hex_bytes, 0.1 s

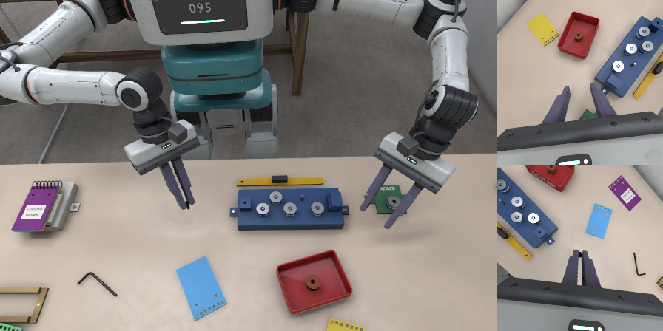R -170 609 354, 14 94 -31, -79 -8 -60, 9. L 243 638 327, -30 91 -30, -70 0 71, 48. Base. Camera 730, -4 81 59, 100 5 0

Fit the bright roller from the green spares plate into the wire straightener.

800800800800800800FF46ED7EC7D38008008009F8800800800
